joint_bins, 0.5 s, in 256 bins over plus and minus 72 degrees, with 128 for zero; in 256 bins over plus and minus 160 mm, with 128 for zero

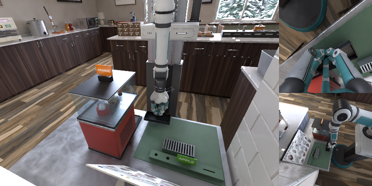R joints -13 67 123 1 -13 12, 369 69 57, 4 0 -100, 100 -1 4, 11, tips 0 -11 146, 10 -3 147, 8 13 147, -7 13 147, -8 -2 149. Torso joints 847. Base. Camera 976 197 576, -79 -32 -53, -35 93 -4

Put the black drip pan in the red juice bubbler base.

167 126 132 120 123 96 0 128 128 128 128 128 128 128 128 128 128 128 128 128 128 128 128 128 128 128
